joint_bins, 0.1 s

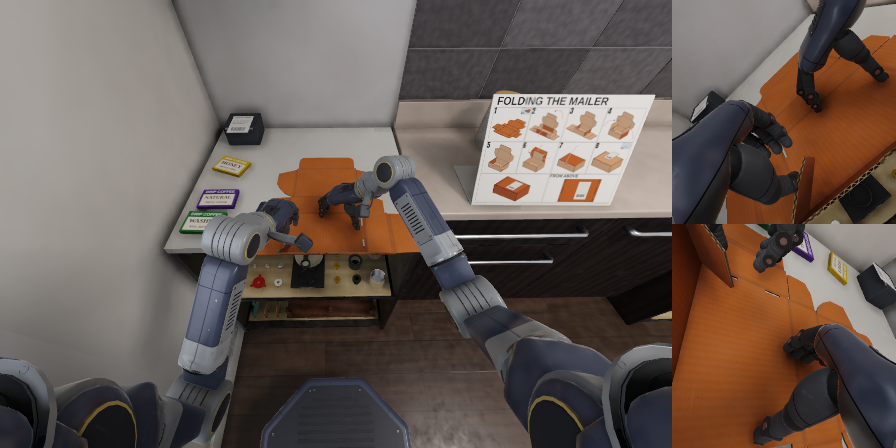R joints 11 45 -36 74 48 -79 -36, 561 -21 16, 3 1 -100, 44 90 2, 93, tips 15 -7 125, 21 101 125, 4 100 125, -12 101 122, -28 101 104. L joints 15 16 -31 119 3 -81 7, 487 105 67, 24 -5 -97, -95 21 -24, 29, tips 14 -25 125, 21 -69 125, 4 -69 125, -12 -70 122, -28 -72 109. Torso joints 468. Base. Camera 106 -1 554, 63 -1 -77, -2 -100 0

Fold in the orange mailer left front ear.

128 128 128 128 128 128 128 207 128 128 128 128 128 128 128 128 128 128 128 128 128 128 128 126 122 126 131 122 130 130 76 128 128 128 128 128 128 128 128 128 128 128 128 128 128 128 128 128 128 128
